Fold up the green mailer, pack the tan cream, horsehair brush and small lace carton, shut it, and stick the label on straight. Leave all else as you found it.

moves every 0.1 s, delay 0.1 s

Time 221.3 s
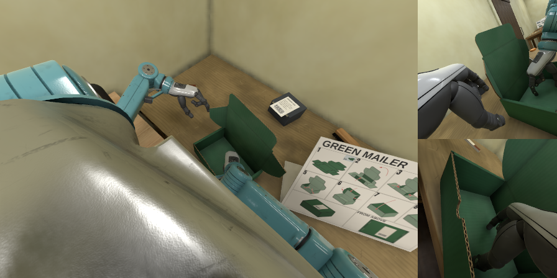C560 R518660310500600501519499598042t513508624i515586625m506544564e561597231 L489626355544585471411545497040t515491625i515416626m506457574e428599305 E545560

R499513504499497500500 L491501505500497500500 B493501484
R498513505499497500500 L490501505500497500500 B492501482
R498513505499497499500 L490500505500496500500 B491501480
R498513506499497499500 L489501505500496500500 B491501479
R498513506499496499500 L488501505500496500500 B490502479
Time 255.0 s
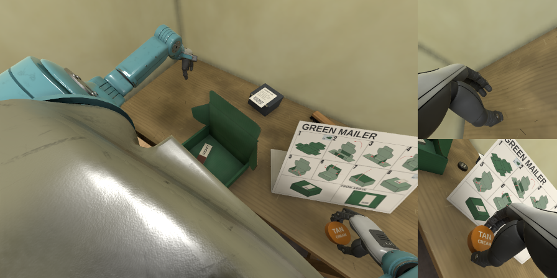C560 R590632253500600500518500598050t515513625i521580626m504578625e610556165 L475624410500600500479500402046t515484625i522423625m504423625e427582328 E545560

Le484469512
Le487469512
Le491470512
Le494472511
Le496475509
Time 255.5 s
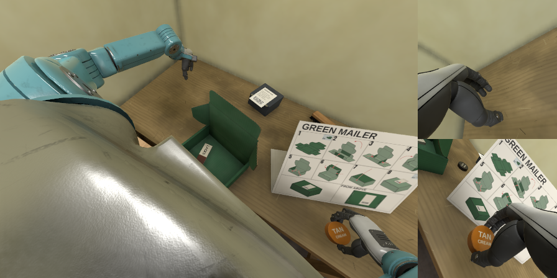C560 R590632253500600500518500598050t515513625i521580626m504578625e610556165 L475624410500600500479500402046t515484625i522423625m504423625e419566335 E545560

Le498478508
Le499481506
Le500481506
Le501485505
hold
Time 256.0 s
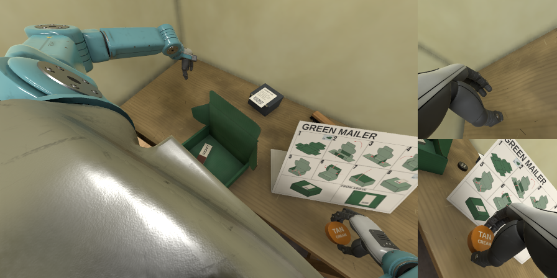C560 R590632253500600500518500598050t515513625i521580626m504578625e610556165 L475623411500600500479500402046t515484625i522423625m504423625e418554339 E545560

hold
Rt502514498m500495499 L500501499500500500500
hold
L500500500
B500500498
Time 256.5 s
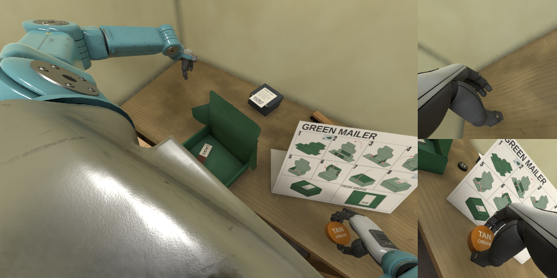C560 R590632253500600500518500598050t516514624i521580626m504578625e610556165 L475624410500600500479500402046t515484625i522423625m504423625e418552339 E545560

B500500492
B501499482
B502499471
B503499460
B503499450
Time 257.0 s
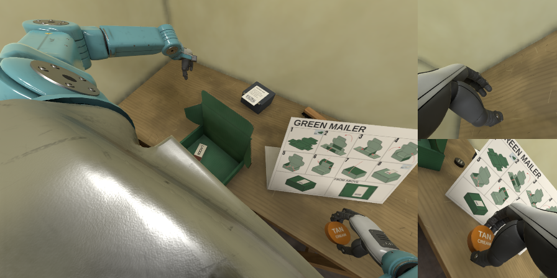C560 R590632253500600500518500598050t516514624i521580626m504578625e611556167 L475624410500600500479500402046t515484625i522423625m504423625e417552338 E545560

B503498442
B503498436
B504498430
B504498425
B504497422
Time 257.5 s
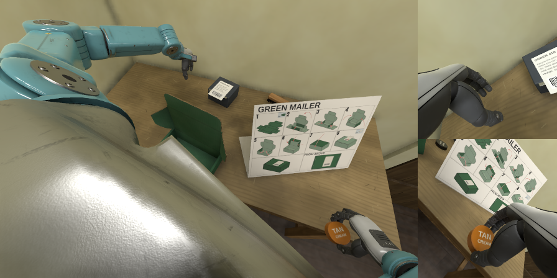C560 R590632253500600500518500598050t516514624i521580626m504578625e611556169 L475624410500600500479500402046t515484625i522423625m504423625e415552337 E545560

B504497421
B504498422
B504498424
Rt500514498 B504498427
B504498432
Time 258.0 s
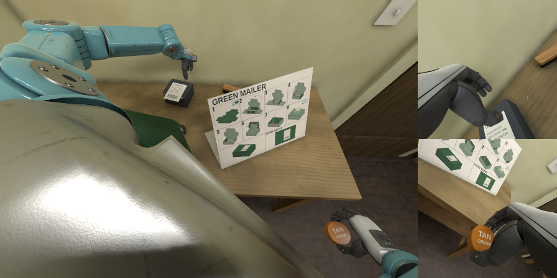C560 R590632252500600500518500598050t516514624i521580626m504578625e611556168 L475624410500600500479500402046t515484625i522423625m504423625e415553337 E545560

B504498438
B503498446
B502499455
B502499464
B502499474
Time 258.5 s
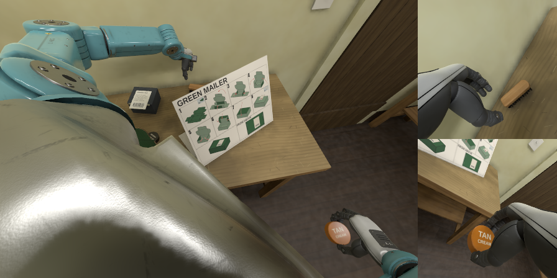C560 R590632253500600500518500598050t516514624i521580626m504578625e610556167 L475624410500600500479500402046t515484625i522423625m504423625e417553338 E545560

B501499485
hold
hold
hold
hold
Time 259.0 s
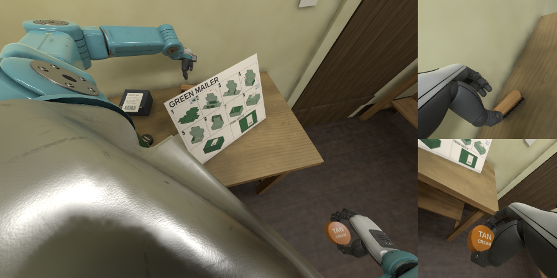C560 R590632253500600500518500598050t516514624i521580626m504578625e610556165 L475624410500600500479500402046t515484625i522423625m504423625e419552340 E545560

hold
hold
hold
L500514507502498500500t500503500i500496500m500496500
L501528514504496499500t500505500i500495500m500494500
L501535516505495499500
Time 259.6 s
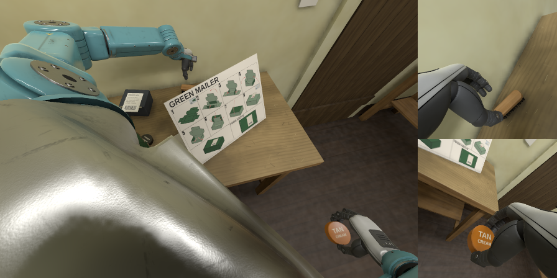C560 R590632253500600500518500598050t516514624i521580626m504578625e610556166 L475625412500600501480501402047t515484625i522423625m504423625e419554340 E545560

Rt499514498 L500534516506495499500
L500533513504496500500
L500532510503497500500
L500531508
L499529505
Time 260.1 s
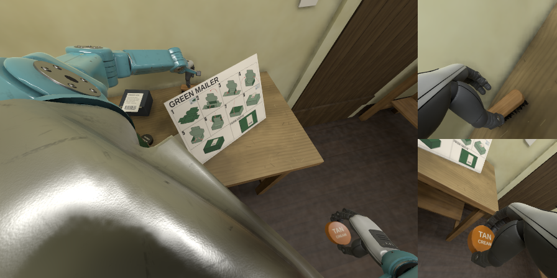C560 R590632253500600500518500598050t515514624i521580626m504578625e610556165 L475643419501600508488508401056t515489625i522418625m504417625e429567340 E545560

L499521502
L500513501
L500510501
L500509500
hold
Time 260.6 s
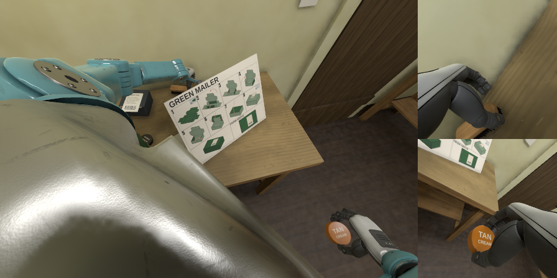C560 R590632253500600500518500598050t514514624i521580626m504578625e610556165 L475654421501600509488509401056t515489625i522418625m504417625e436573339 E545560

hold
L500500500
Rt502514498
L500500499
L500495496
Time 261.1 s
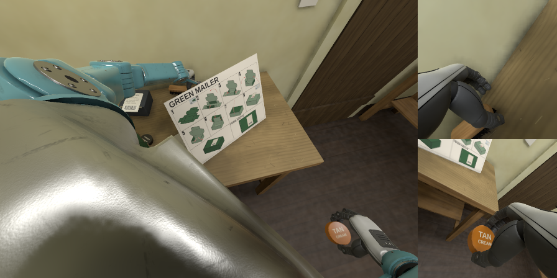C560 R590632253500600500518500598050t515514624i521580626m504578625e610556165 L475655420501600509488509401056t515489625i522418625m504417625e437574339 E545560

L497490493502501500500
L486490493503502500500
L474493495503502499500
L470498500503502499500
L474504502503502499500
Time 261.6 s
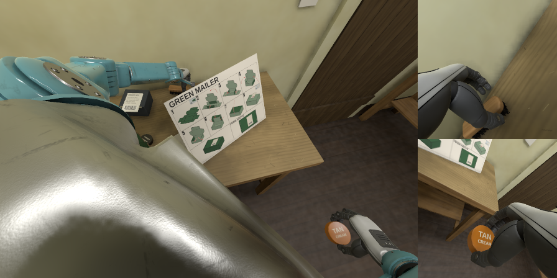C560 R590632253500600500518500598050t515514624i521580626m504578625e610556165 L468651418502599513486513402056t515489625i522418625m504417625e428570337 E545560

L483508502
L490509501501500500500
L496507500
L499503500
hold
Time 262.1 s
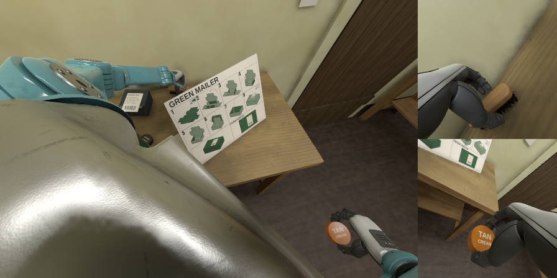C560 R590632253500600500518500598050t515514624i521580626m504578625e610556165 L461655419503599515485516402056t515489625i522418625m504417625e425571335 E545560

hold
Lt500494500i500505500m500505500
hold
Lt500494500i500505500m500505500
Lt500495500i500505500m500505500
Lt500496500i500505500m500505500
Lt500496500i500505500m500505500
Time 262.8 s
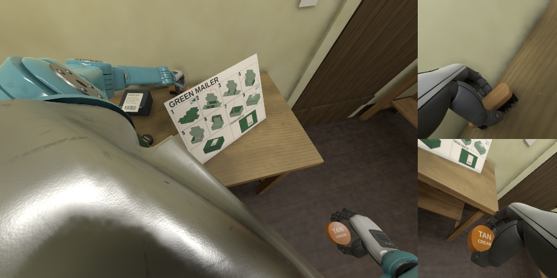C560 R590632253500600500518500598050t515514624i521580626m504578625e610556165 L461655419502599515485516402044t515482625i522424625m504423625e425571335 E545560

Lt500496500i500505500m500505500
Lt500495500i500504500m500505500
Lt500495500i500505500m500505500
Lt500500499i500499500m500502500
Lt500494498i499503499m500502499
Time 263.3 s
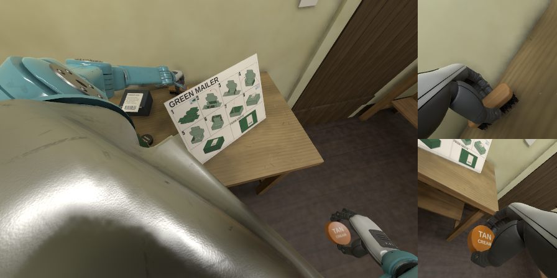C560 R590632253500600500518500598050t515514624i521580626m504578625e610556165 L461655419502599515485516402034t515478625i522430626m504430626e425571335 E545560

Lt501487497i499507498m500503498
Lt501482496i499511497m501505498
Li500510498
Lt501485497
hold
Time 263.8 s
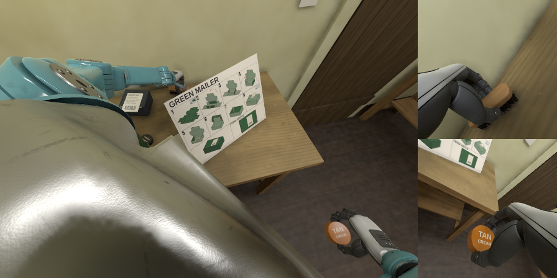C560 R590632253500600500518500598050t515514624i521580626m504578625e610556165 L461655419502599515485516402032t515477624i521430625m504430625e425571335 E545560

hold
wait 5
L501491498
L502480496500501500500
L503469496498503500500
L504463495496504501500
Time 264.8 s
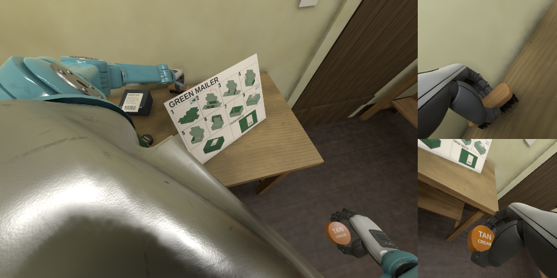C560 R590632253500600500518500598050t515514624i521580626m504578625e610556165 L462651418502599515484516402032t515477624i522430625m505430625e423568335 E545560

L505459494495505501500
L506458492495505501500
L506458492495505501500
L506461493496505501500
L504475496497503500500
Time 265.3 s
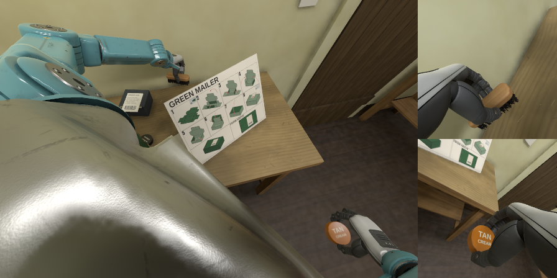C560 R590632253500600500518500598050t515514624i521580626m504578625e610556165 L464630414502600508476508403032t515477624i522431625m505430625e415552337 E545560

hold
L500499500
hold
B500500501
B500499506
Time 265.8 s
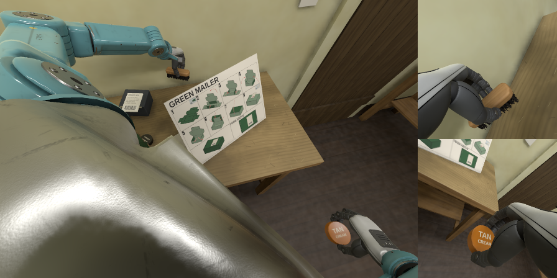C560 R590632253500600500518500598050t515514624i521580626m504578625e610556165 L465624413502600505474505404032t515477624i522431625m505430625e413548337 E545560

B499499516
B498498527
B497496538
B496495549
B496495558
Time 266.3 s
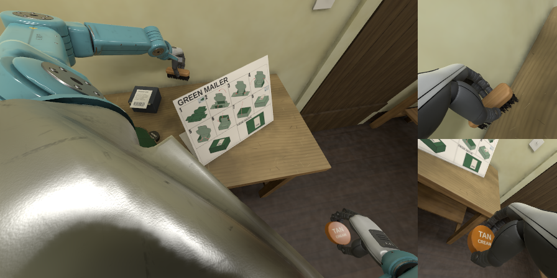C560 R590632252500600500518500598050t515514624i521580626m504578625e610556165 L465624413502600505474505404032t515477624i522431625m505430625e413548337 E545560

B495494565
B495493570
B495493574
B495493577
B494492578
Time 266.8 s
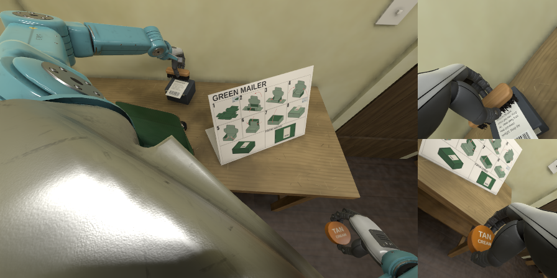C560 R590632253500600500518500598050t515514624i521580626m504578625e610556165 L465624413502600505474505404032t515477624i522431625m505430625e413548337 E545560

B494492578
B495493575
L500499500500500501500 B495494570
B495494564
B496494557
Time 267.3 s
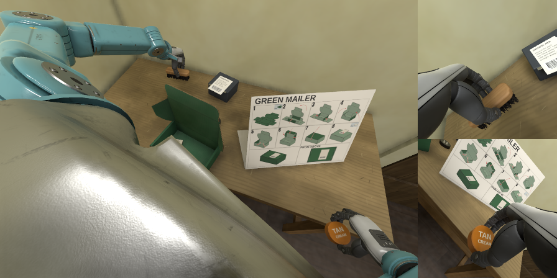C560 R590632253500600500518500598050t515514624i521580626m504578625e610556165 L465624413502600505474505404032t515477624i522431625m505430625e413548337 E545560

B497495548
L501500500 B497497538
B498498528
Lt502485497m499505499 B499498517
hold
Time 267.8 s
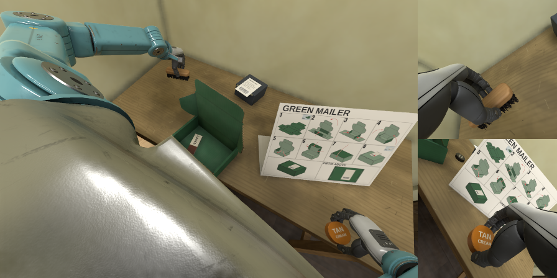C560 R590632253500600500518500598050t515514624i521580626m504578625e610556165 L465624413501600505473505404032t515477624i522431625m505430625e413548337 E545560

hold
hold
hold
hold
hold
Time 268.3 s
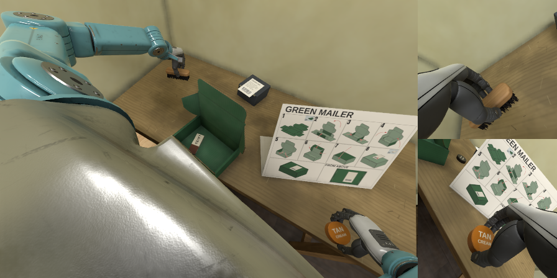C560 R590632253500600500518500598050t515514624i521580626m504578625e610556165 L465624413501600505474505404032t516477624i521430625m503430625e413548337 E545560

hold
Le499505498
Le498510496
Le498513495
Le498516494
